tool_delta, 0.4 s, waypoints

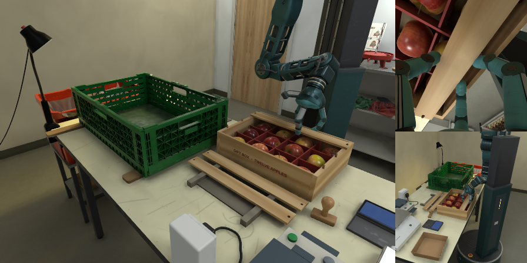R 405 426 863, -2 100 -2, 74 3 67, 52, tips 0 -43 153, 25 14 152, -27 16 151. Base. Camera 532, 0 45 89, 100 0 0

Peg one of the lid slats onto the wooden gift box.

R500500500500500500514t500493499i508505500m492505500 B500500500
